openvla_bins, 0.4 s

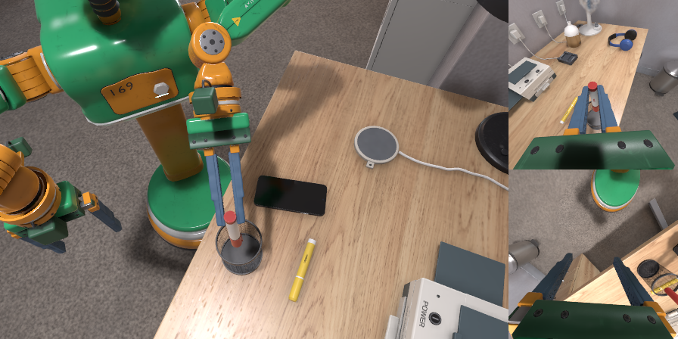R -269 106 541, 2 46 89, 92 -35 16, 80. L -33 64 470, 12 99 11, -99 12 -3, 15. Camera 672, -3 -47 -88

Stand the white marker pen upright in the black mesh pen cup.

128 128 128 128 128 128 255 129 154 179 130 128 129 1
